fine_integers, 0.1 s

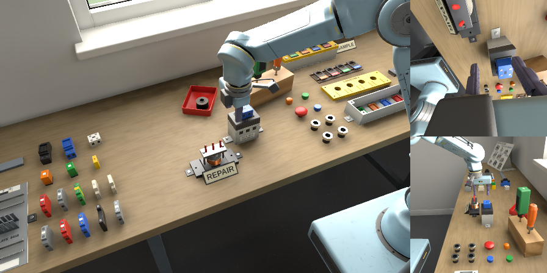R 436 325 142, 0 1 -100, 100 5 0, 54. Base. Camera -157 584 727, 68 -19 -71, -32 -95 -6
43578,32515,14224,-21621,-22750,-108,5371,0,0,0

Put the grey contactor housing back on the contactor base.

45320,28994,14095,-21609,-22772,-91,7068,9,-4,0
